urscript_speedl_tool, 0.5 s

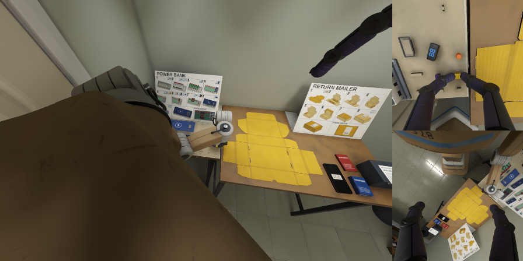R 201 84 105, 0 100 0, -50 0 87, 126, tips 0 -74 146, 0 74 147. L 121 662 396, 0 100 0, 98 0 -18, 8, tips 0 13 146, 0 -12 147. Base. Head 60 52. Camera 684, 0 79 61, 100 0 0

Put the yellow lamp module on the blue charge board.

speedl(in_tool([0.000, 0.000, 0.000, 0.00, 0.00, 0.00]), a=5) # right
rq_move(0) # right
set_thumb([0.000, 0.000, 0.000]) # right
set_index([0.000, 0.000, 0.000]) # right
speedl(in_tool([0.001, -0.001, -0.021, 0.00, 0.00, 0.00]), a=5) # left
rq_move(255) # left
set_thumb([0.000, 0.000, 0.000]) # left
set_index([0.000, 0.000, 0.000]) # left
set_base([0.000, 0.000, 0.000])
set_head([0.00, 0.00])
